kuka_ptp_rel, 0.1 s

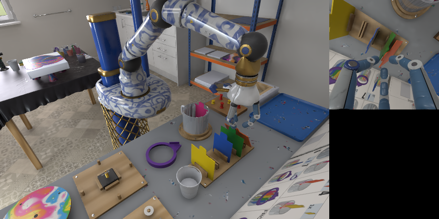R joints -6 43 -1 65 0 72 -81, 633 60 154, 0 0 -100, 5 100 0, 25, tips 0 -20 147, 18 10 146, -18 10 146. Torso joints 508. Camera 887 -426 570, -66 49 -56, 63 77 -7

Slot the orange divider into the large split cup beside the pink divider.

PTP_REL {A1 -0.02, A2 0.41, A3 0.04, A4 0.13, A5 -0.02, A6 -0.54, A7 0.06}
GRIP(25.3)
